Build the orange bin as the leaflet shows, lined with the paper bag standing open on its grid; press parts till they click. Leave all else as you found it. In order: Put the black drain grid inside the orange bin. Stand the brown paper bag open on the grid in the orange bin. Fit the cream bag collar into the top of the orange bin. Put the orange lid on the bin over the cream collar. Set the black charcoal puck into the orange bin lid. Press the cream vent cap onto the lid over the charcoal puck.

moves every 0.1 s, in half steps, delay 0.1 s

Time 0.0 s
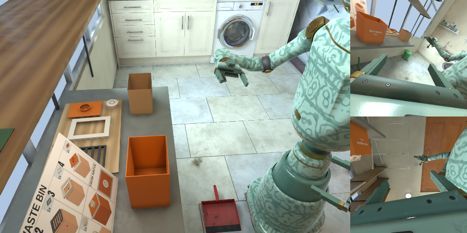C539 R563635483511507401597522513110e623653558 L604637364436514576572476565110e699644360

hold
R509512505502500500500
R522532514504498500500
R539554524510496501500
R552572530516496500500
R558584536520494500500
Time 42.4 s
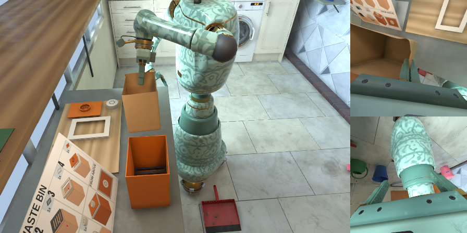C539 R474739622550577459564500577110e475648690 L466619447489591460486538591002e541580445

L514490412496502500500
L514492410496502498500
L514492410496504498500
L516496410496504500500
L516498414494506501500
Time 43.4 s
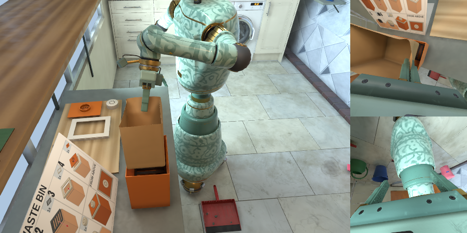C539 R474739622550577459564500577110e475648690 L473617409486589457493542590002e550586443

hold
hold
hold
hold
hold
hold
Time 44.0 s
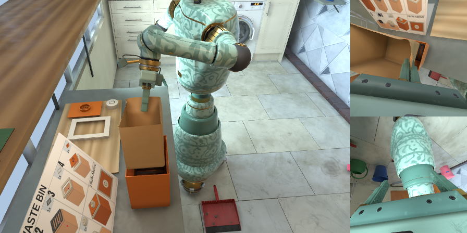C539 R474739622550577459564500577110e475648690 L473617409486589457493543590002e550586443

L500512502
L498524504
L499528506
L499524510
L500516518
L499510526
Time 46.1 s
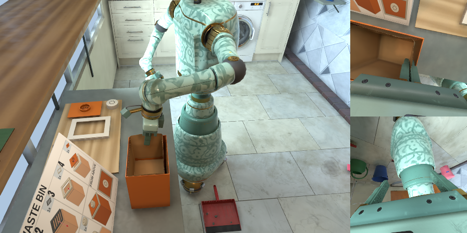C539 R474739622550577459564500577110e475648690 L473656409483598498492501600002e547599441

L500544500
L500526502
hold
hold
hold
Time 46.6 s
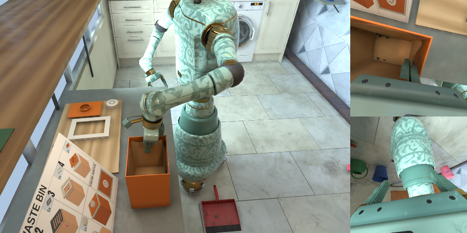C539 R474739622550577459564500577110e475648690 L473663409483599499492500600002e546600441

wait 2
L502500498500500500512
L501500494
L501500494
L499498494
hold
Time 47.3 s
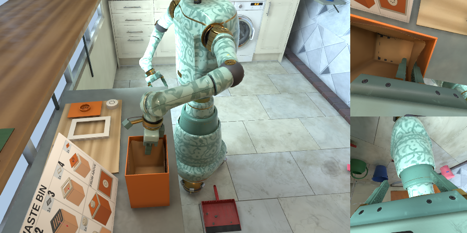C539 R474739622550577459564500577110e475648690 L473663408483599499492500600014e546600441

hold
L502500500
hold
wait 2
L500472500
L500442500
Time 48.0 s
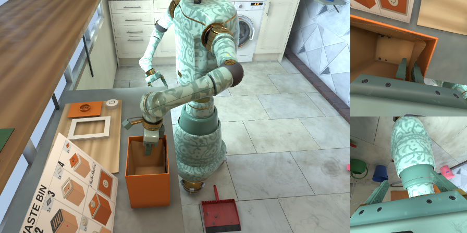C539 R474739622550577459564500577110e475648690 L473663407483599499492500600014e546600441

L500418502
Re498500500 L500410502500500500505e498466502
L491420507
L478440517502502500516
L456460535
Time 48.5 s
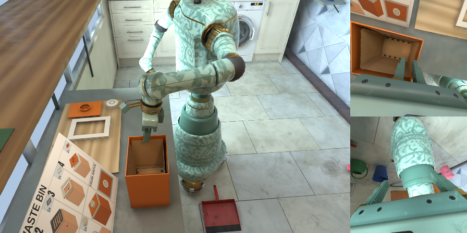C539 R474739622550577459564500577110e475648690 L472645408483598498492500600019e546594442

L436474554502500502516
L421490567
L417504570500500504507
L419516570
L422522571500500504500
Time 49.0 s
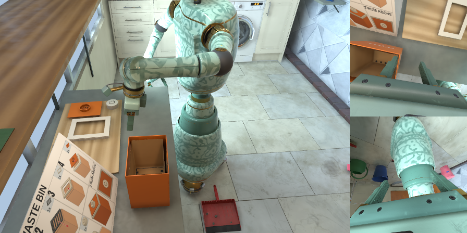C539 R474739622550577459564500577110e475648690 L456639421482598500492499600058e534591444

L422528571499500506500
L423534569499498506500
L425540569499498506500
L427544567499498506500
L427546567499498508500
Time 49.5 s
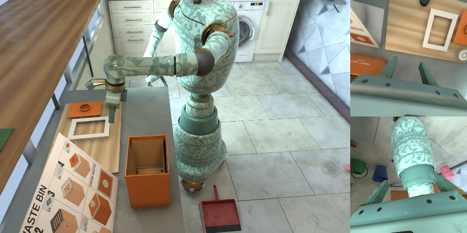C539 R474739622550577459564500577110e475648690 L435647439478598499491499600058e519593447

L427548565499498508500
L428552560499498508500
L428554558499498508500
L430558556499498508500
L432560556499498508500
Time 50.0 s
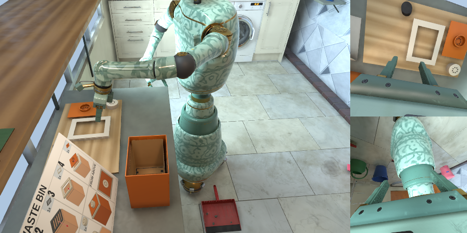C539 R474739622550577459564500577110e475648690 L414662457472596497489500599058e500602458

L433562552499496508500
L437562545499496506500
L451554532499498506500
L468542520
L487524506
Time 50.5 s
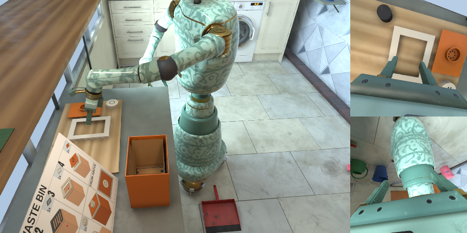C539 R474739622550577459564500577110e475648690 L399677469467594496487499599058e488612470

L496508500498500502500
hold
hold
L502498498
hold
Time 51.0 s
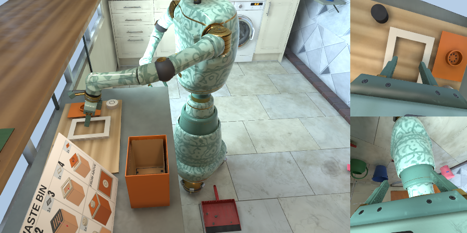C539 R474739622550577459564500577110e475648690 L398679469466594496487500599058e487613471

L502512500
L500534500
L500550498
L500552498
L502538500
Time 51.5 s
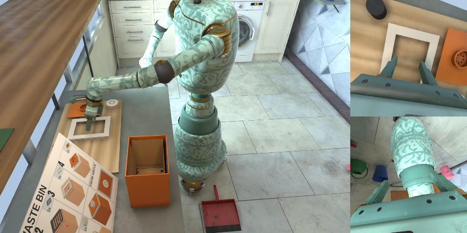C539 R474739622550577459564500577110e475648690 L398688469466594496487500599058e486618473

L502518500
L500504500500500500540
L500502500500500500540
L502502502500500500540
L502502502500500500532
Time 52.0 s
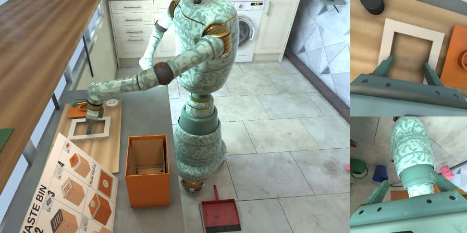C539 R474739622550577459564500577110e475648690 L398691469466594496487500599079e486620474

hold
hold
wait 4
L502476498500498500500
L507448495500496500500
L520420482500488502500
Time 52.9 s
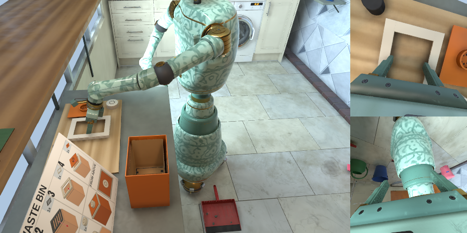C539 R474739622550577459564500577110e475648690 L398688469466594495486500599079e486619474

L537412468500478500500
L547410452500470500500
L554416444500466500500
L557424437500462500500e547442456
L559430435500462500500e546448463
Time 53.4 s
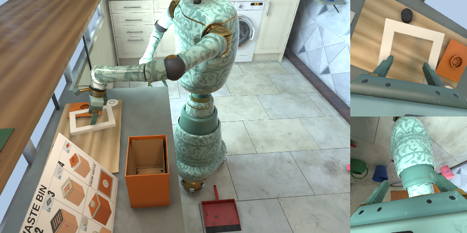C539 R474739622550577459564500577110e475648690 L409667458468594488464500593079e496606461

L561436433502462498500e551460466
L563442431502462498500
L562444427500460500500
L562446427500460500500
L566452424500462500500
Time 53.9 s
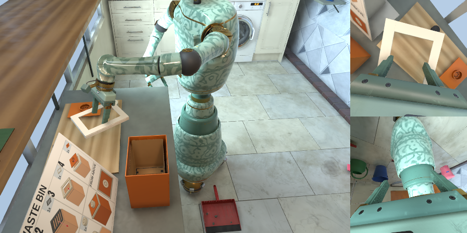C539 R474739622550577459564500577110e475648690 L424651440473594478435499576079e510595452

L568454422500462498500
L570458422500462498500
L570460422500462498500
L572464421500462500500
L576464421500462500500
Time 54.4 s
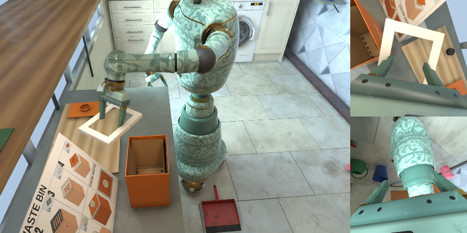C539 R474739622550577459564500577110e475648690 L444639418484594470411499546079e524590446

L578468421498462500500
L580472423498462498500
L580478425500464498500
L580480425500464500500
L582484428500464500500
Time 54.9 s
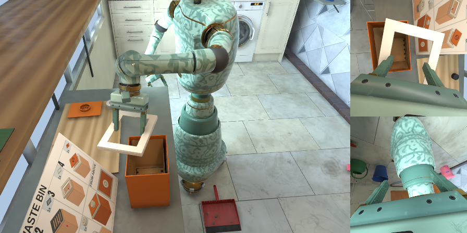C539 R474739622550577459564500577110e475648690 L462633400494594467402500518079e532589444

L581486434498466500500
L563492451498472498500
L541496469500478498500
L519498486
L506498497500496500500
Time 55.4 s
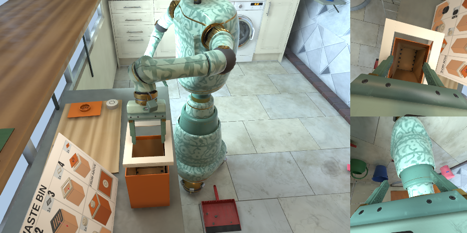C539 R474739622550577459564500577110e475648690 L478631387503594466400500492079e538589443

hold
hold
hold
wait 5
L493522505504500496500
L485544510507502493500
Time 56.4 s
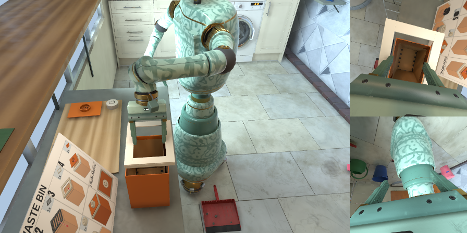C539 R474739622550577459564500577110e475648690 L478631387503594466400500492079e538589443

L479556510507502491500
L481554510507502491500
L489546509505500493500
L497534506
L505520507
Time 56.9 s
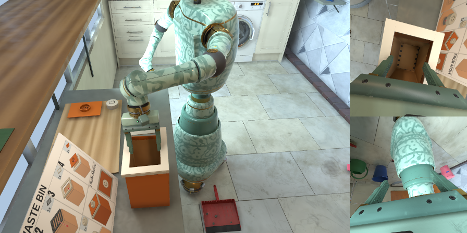C539 R474739622550577459564500577110e475648690 L474645389509596472401508493079e530593444

L509510511
L509502509
L507500507
L504502504498500502500
hold
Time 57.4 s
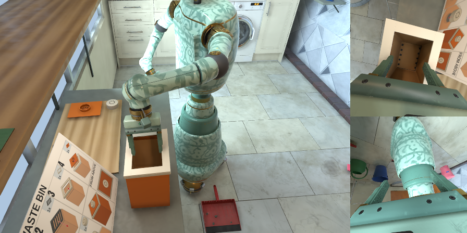C539 R474739622550577459564500577110e475648690 L475647391509595472400507493079e533594443

L504506502496500504500
L502512502493500507500
L502518502493500509500
L500518500495500507500
L500512500
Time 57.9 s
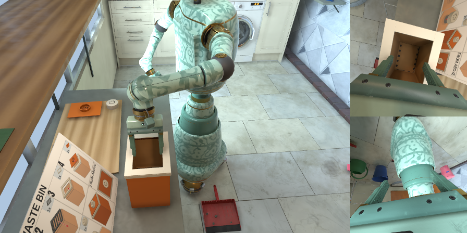C539 R474739622550577459564500577110e475648690 L475649391504594467400501493079e538596442

L500512500500500500500
hold
hold
hold
hold
